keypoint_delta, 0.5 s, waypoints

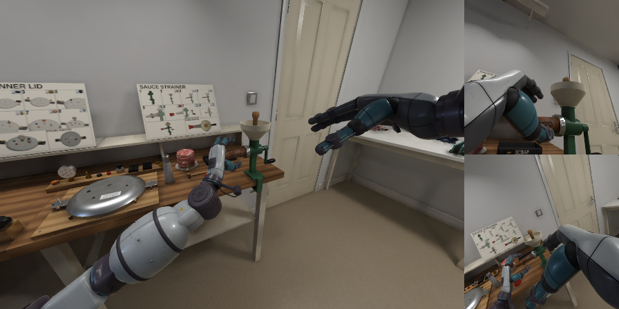R 204 95 350, -75 55 35, 32 -16 93, 119, tips 21 -13 152, 30 130 154, 6 130 155. L 9 246 596, 51 19 84, 35 84 -40, 76, tips 22 -10 154, 30 -106 155, 6 -106 155. Base. Head -4 23. Camera 1264, 0 39 92, 100 0 0

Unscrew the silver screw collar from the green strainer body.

R500500500500500500500500500 L538514554503511488534490483t500500500i500500500m500500500 B500500500
